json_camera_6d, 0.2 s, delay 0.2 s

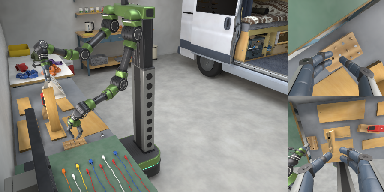R -690 -119 1664, 1 90 43, -48 -37 79, 18, tips 0 -18 146, 12 17 147, -12 16 146. L -483 283 1621, -4 92 38, -99 -9 12, 16, tips 0 17 145, 12 -17 146, -12 -17 146. Base. Camera 1045, -1 -90 -43
{"right": {"position": [-0.690, -0.119, 1.664], "rotation": [-0.876, 0.213, -0.434, -0.483, -0.371, 0.793], "gripper": 0.018, "thumb": [0.000, -0.018, 0.146], "index": [0.012, 0.017, 0.147], "middle": [-0.012, 0.016, 0.146]}, "left": {"position": [-0.483, 0.283, 1.621], "rotation": [-0.141, 0.372, -0.918, -0.989, -0.087, 0.116], "gripper": 0.016, "thumb": [0.000, 0.017, 0.145], "index": [0.012, -0.017, 0.146], "middle": [-0.012, -0.017, 0.146]}, "base": [0.000, 0.000, 0.000]}

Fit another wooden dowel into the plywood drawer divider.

{"right": {"position": [-0.690, -0.119, 1.665], "rotation": [-0.876, 0.214, -0.433, -0.483, -0.371, 0.793], "gripper": 0.018, "thumb": [0.000, -0.018, 0.145], "index": [0.012, 0.018, 0.147], "middle": [-0.012, 0.017, 0.146]}, "left": {"position": [-0.485, 0.295, 1.615], "rotation": [-0.014, 0.427, -0.904, -1.000, 0.005, 0.017], "gripper": 0.015, "thumb": [0.000, 0.017, 0.145], "index": [0.012, -0.016, 0.147], "middle": [-0.012, -0.016, 0.147]}, "base": [0.000, 0.000, 0.000]}
